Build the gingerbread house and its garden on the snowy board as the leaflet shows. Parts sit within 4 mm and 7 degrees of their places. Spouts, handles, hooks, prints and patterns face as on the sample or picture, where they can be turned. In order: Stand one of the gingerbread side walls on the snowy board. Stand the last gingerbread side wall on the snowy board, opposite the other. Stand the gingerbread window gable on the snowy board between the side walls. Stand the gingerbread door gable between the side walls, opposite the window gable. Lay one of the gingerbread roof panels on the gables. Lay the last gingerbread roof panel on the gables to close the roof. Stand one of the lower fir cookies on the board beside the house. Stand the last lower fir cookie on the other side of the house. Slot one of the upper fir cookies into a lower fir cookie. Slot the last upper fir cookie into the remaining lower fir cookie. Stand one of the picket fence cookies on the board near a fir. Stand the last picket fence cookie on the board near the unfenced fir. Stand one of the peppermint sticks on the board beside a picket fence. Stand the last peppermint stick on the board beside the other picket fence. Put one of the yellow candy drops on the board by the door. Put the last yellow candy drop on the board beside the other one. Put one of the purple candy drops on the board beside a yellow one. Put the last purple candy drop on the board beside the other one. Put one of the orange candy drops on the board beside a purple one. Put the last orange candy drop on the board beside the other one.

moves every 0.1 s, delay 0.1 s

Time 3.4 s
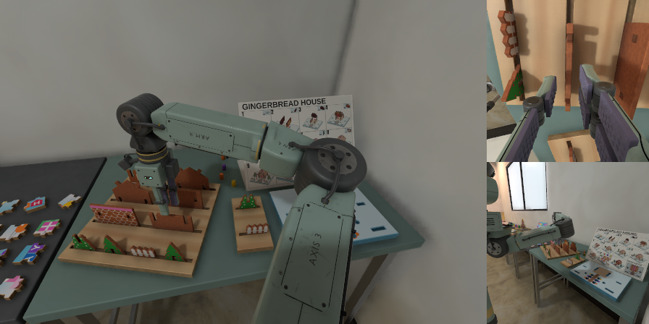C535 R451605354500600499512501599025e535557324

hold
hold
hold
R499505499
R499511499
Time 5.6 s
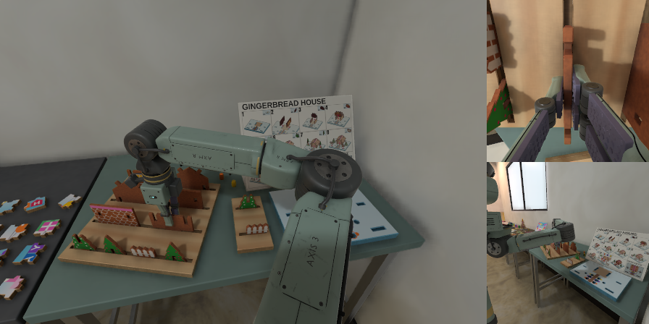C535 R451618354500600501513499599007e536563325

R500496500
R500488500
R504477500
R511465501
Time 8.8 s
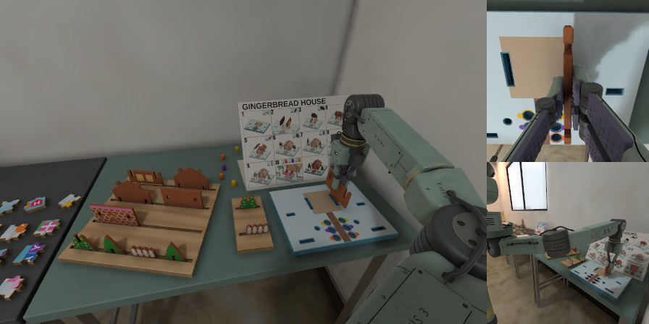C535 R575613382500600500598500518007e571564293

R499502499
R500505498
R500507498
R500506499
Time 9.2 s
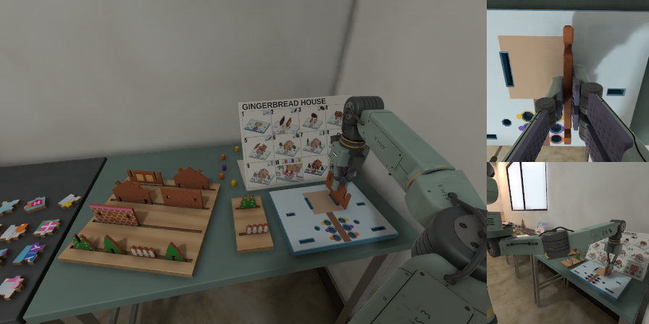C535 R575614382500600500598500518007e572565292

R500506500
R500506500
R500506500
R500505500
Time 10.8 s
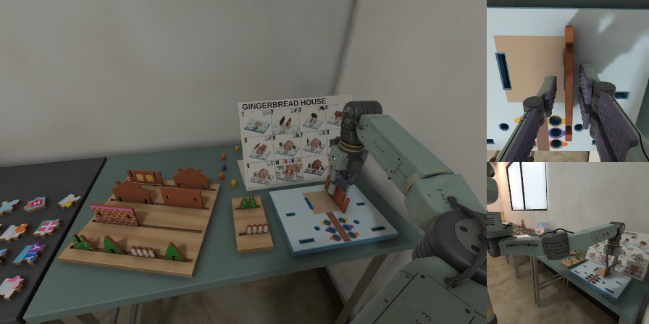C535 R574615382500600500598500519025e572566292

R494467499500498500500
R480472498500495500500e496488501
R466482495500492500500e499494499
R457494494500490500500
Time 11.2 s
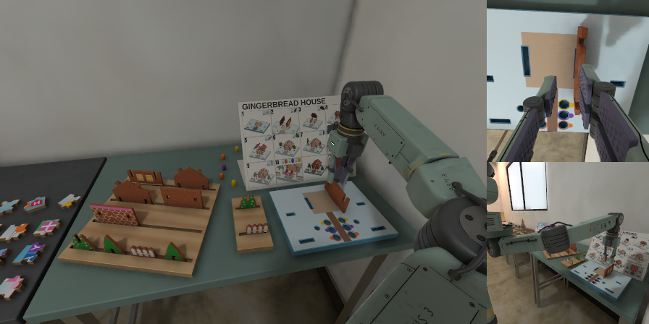C535 R568604381500600500597500523025e571560292

R454499493500489500500
R452501493499488500500
R451502494499488500500
R449502494500488501500
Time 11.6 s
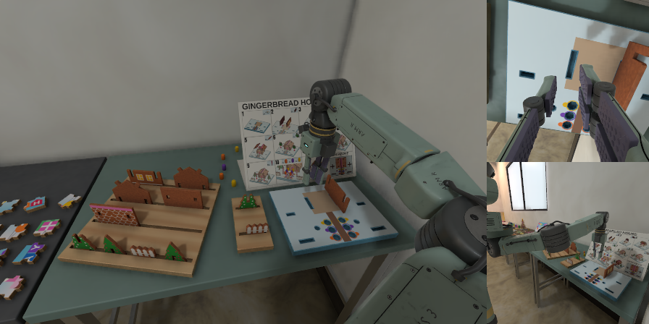C535 R548603378501600500592499540025e570559292

R452502494500489501500
R456502494500490501500
R463501495500492500500
R474501496500495500500
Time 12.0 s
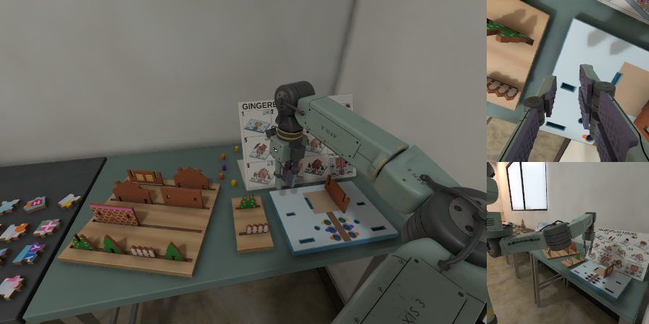C535 R528604376500600501584499554025e568559295

R484500498
R493500499
hold
hold
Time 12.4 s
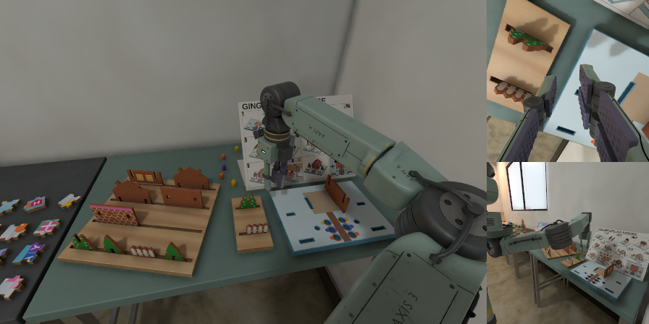C535 R522604375501600501583499556025e566558298

hold
B500502496
B501507486
B502514471
B504521455
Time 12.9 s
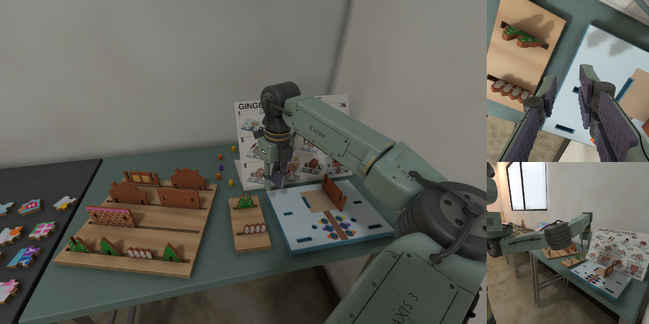C535 R522604375500600501583499556025e566559298

B505527444
B506531436
B506533432
B506532433
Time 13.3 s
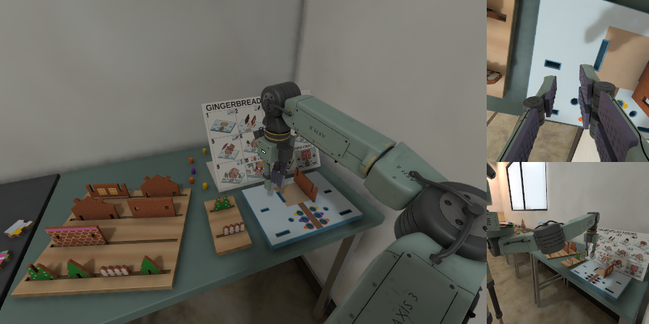C535 R522604375500600501583499556025e566559299

B506530437
B505526446
B504520458
B503514471
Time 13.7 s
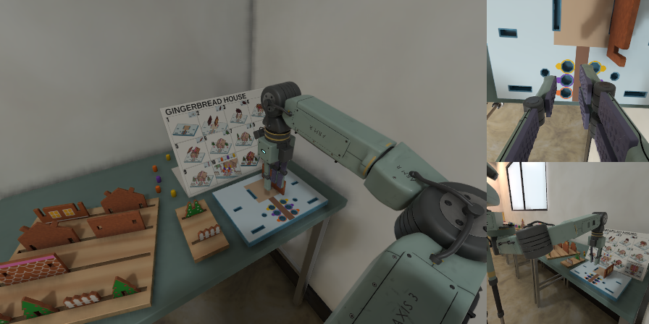C535 R522604375500600501583500556025e566559299

B501506486
hold
hold
hold
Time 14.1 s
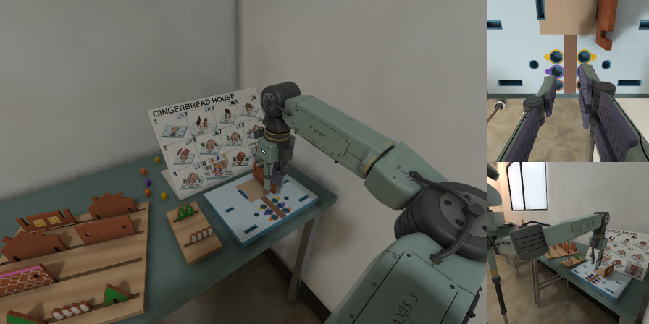C535 R522604375500600501583500556025e566559298

hold
hold
R498496500
R494493499
R480492496500497500500
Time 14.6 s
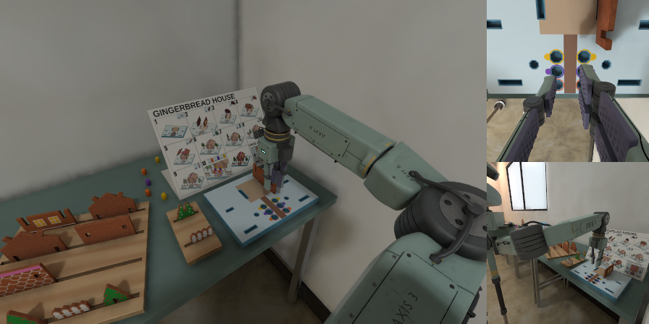C535 R522603375500600501583499556025e566558298

R465495494500494500500
R454499493500492500500
R447503492500491500500
R446505491500490500500
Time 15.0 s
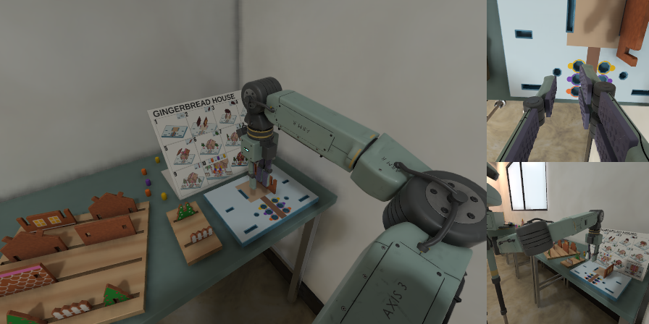C535 R508601373500600501578499562025e562556302

R447505491500489500500
R446505491500488501500
R445504492500487501500
R447503492500486500500
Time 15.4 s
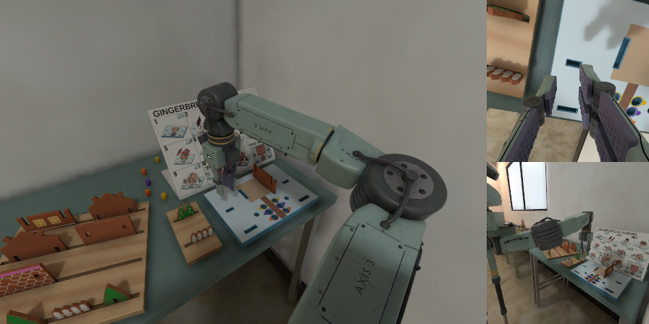C535 R485603369500600501567499574025e553556311

R446501492500486500500
R446498493500486500500
R445496493500486501500
R446496493500485501500
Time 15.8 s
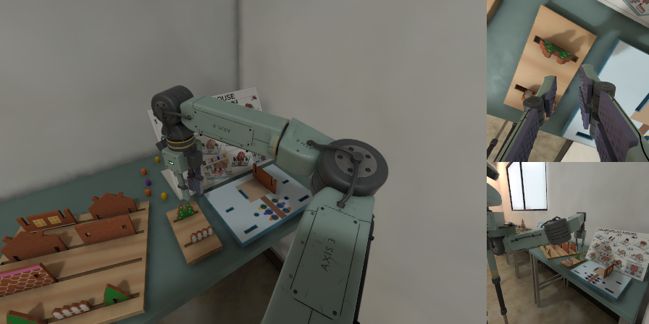C535 R461604366501600501550499587025e538555321

R448495493500485500500
R447494493500486500500
R447493494500486501500
R446493494500485501500
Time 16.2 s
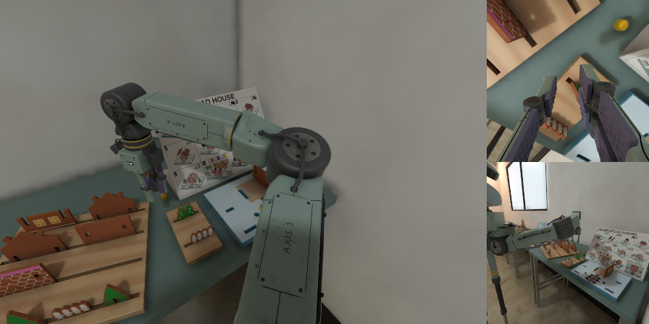C535 R438601363501600500530499595025e520554329

R446494494501485500500
R445495493501486500500
R446496493500487501500
R448498494500487501500
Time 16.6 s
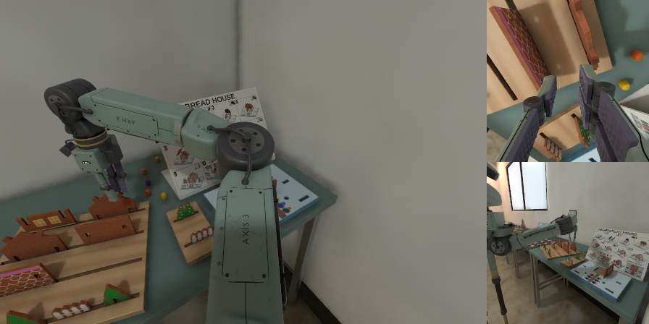C535 R414599360501600500508500600025e498553332

R447499494501487501500
R446501494501488501500
R446503494501488500500
R445506494501489500500
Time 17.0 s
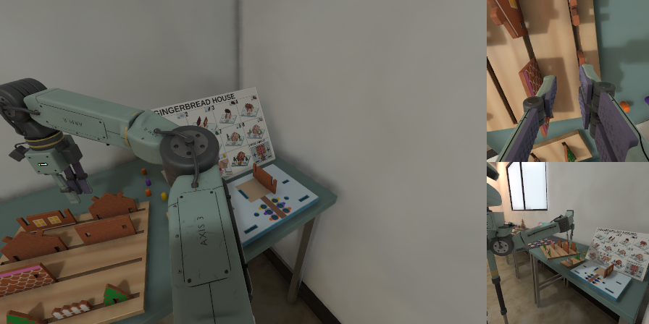C535 R391598358500600500489500599025e475555330

R449509495501491501500
R458513496500492501500
R469517498501494501500
R483516499501497501500
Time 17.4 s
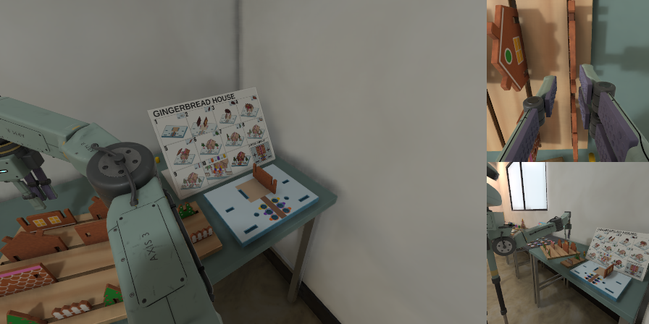C535 R369602355500600500474500597025e451558321

R495512501
R500506502
R500502501500500500500
R500500500
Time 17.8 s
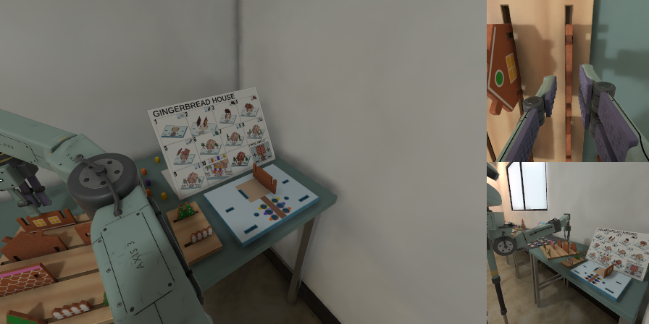C535 R365607355500600501472499596025e447561319

hold
hold
R500505501
R500511501501500501500
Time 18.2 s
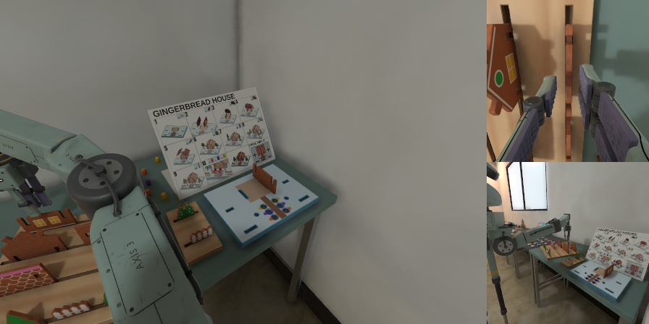C535 R365607355500600501471499596025e446561319

R500516501
R500516501
R499516500
R499515500
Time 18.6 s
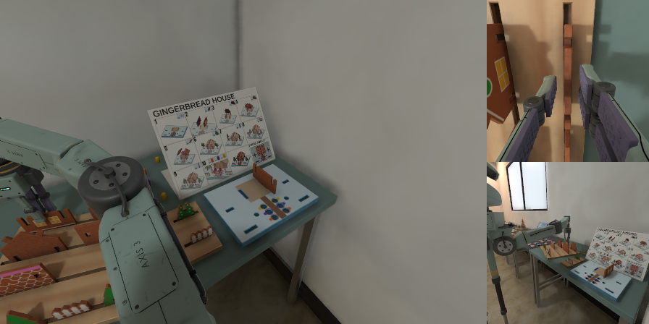C535 R365613355499600501471498596025e448564321

R500512500
R501508500
hold
hold
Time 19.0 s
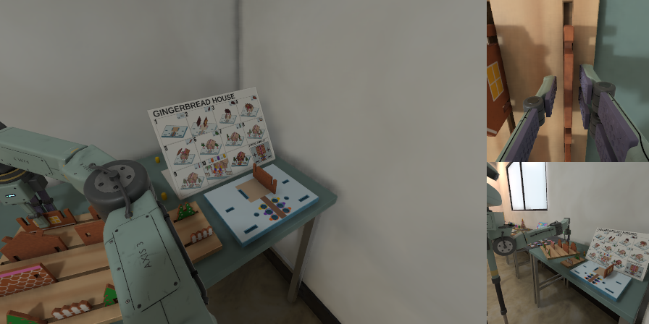C535 R365618355499600501471498596025e449566322

hold
R500500500500500500475
hold
hold
hold
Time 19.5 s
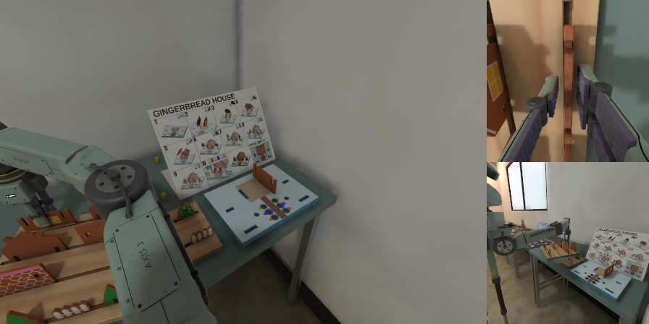C535 R365618355499600501471498596017e449566322

hold
hold
hold
hold
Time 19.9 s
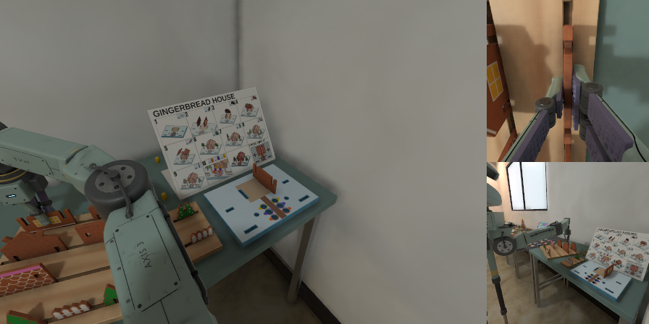C535 R365618355499600501471498596007e449566322

hold
hold
R500496500
R500488500
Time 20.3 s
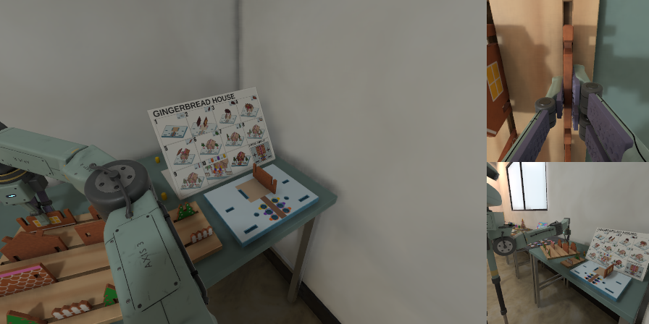C535 R365618355499600501471498596007e449566322

R501475500500501500500
R502460500500504500500
R507451501500507500500
R515450501500508499500
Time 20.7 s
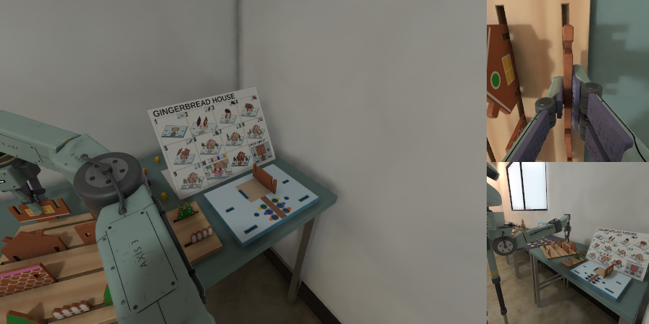C535 R366605356499600501475498597007e448561320

R527456503500510499500
R538464505499511500500
R548476508499512500500
R552488509499512500500
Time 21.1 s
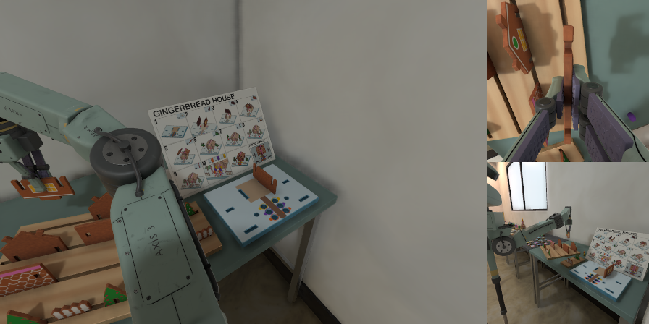C535 R379587357499600502490498600007e457551322

R554498509499513500500
R555504510499514500500
R556507511499514500500
R553508512499514500500
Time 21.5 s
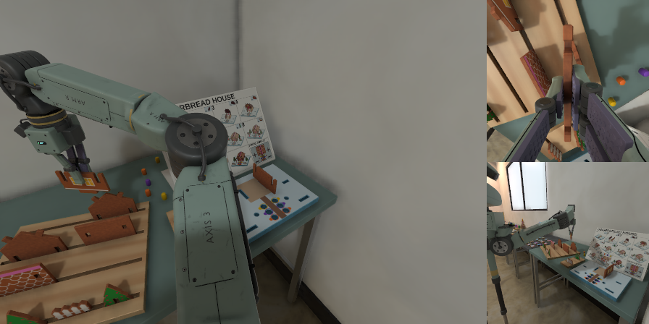C535 R402586361499600502510498599007e482548329

R553509513499515499500e548506504
R554509514499515499500
R554509515499515500500
R554509516499515500500
